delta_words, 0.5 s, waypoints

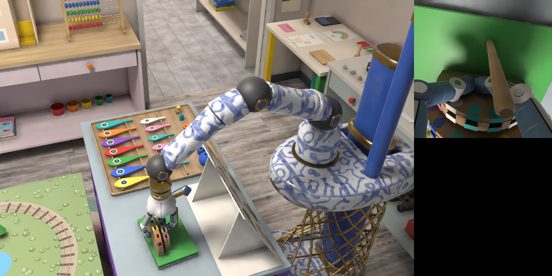R -117 1083 917, -1 100 0, 6 0 -100, 32, tips 0 -18 142, 4 -7 143, -41 21 147. Base. Camera 1140, 1 62 78, 100 -2 0

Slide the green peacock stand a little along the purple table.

R away 5 ccw 1 close 15t500508496i474494481m539479485 B500500500
